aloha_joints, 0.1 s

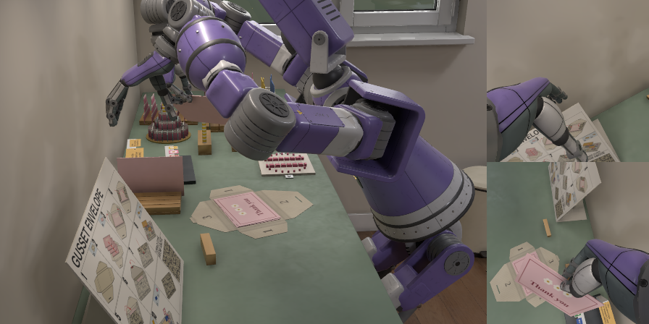R joints 157 42 -99 95 124 -99 9, 430 -161 313, -50 -33 -80, 50 64 -58, 0, tips 15 39 124, 22 51 126, 4 52 125, -13 51 122. L joints 140 39 -68 105 77 -102 62, 529 119 354, 0 0 -100, -100 0 0, 96, tips 15 12 123, 21 -106 124, 4 -106 125, -13 -107 122. Torso joints 320. Base. Camera 478 1321 730, -12 -92 -37, -99 13 -1
[2.444, 0.684, -1.188, 1.836, 1.340, -1.783, 1.074, 1.00, 0.015, 0.012, 0.123, 0.021, -0.106, 0.124, 0.004, -0.106, 0.125, -0.013, -0.107, 0.122, 2.736, 0.738, -1.732, 1.651, 2.171, -1.731, 0.163, 0.00, 0.015, 0.039, 0.124, 0.022, 0.051, 0.126, 0.004, 0.052, 0.125, -0.013, 0.051, 0.122, 0.320, 0.000, 0.000, 0.000]

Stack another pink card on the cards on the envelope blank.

[2.447, 0.684, -1.187, 1.835, 1.342, -1.785, 1.074, 1.00, 0.015, 0.012, 0.123, 0.021, -0.106, 0.124, 0.004, -0.106, 0.125, -0.013, -0.107, 0.122, 2.698, 0.754, -1.804, 1.794, 2.146, -1.653, 0.342, 0.00, 0.016, 0.050, 0.121, 0.021, 0.043, 0.123, 0.004, 0.051, 0.125, -0.012, 0.049, 0.121, 0.319, 0.000, 0.000, 0.000]
